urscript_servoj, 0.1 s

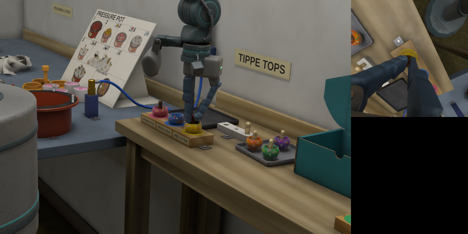R joints 21 42 106 0 32 -43, 528 -188 61, -1 1 -100, -37 93 1, 6. Torso joints 255. Camera -554 -955 442, 77 58 -28, 61 -79 5
servoj([0.3633, 0.7261, 1.8566, 0.0045, 0.5663, -0.7511])
rq_move(237)
set_torso([0.255])

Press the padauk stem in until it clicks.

servoj([0.3623, 0.7213, 1.8571, 0.0037, 0.5704, -0.7496])
rq_move(244)
